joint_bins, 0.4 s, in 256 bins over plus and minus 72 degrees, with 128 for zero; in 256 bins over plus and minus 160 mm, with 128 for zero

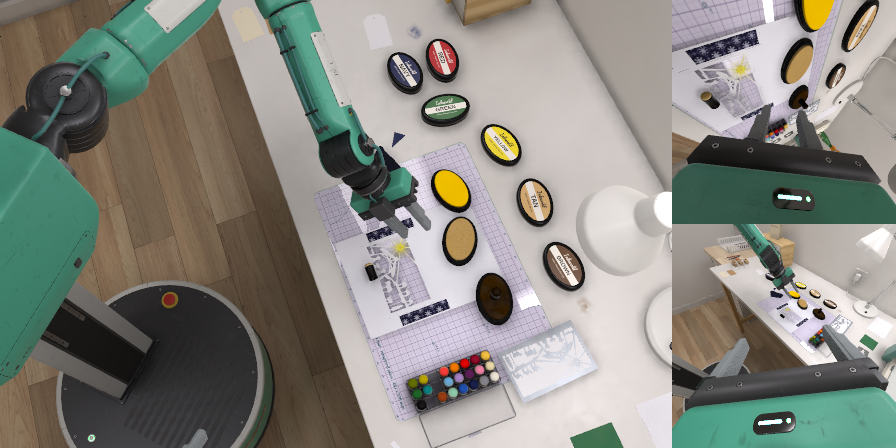R joints 39 29 -22 118 -86 82 -44, 502 -65 1275, -1 89 -45, 96 13 23, 110. L joints 69 80 -100 117 33 -36 1, 551 418 1021, 64 -8 -76, 71 44 55, 38. Torso joints 820. Camera 724 -55 2307, -22 30 -93, 90 43 -7

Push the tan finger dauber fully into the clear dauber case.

128 128 128 128 128 128 128 255 137 122 120 126 168 122 116 89 128
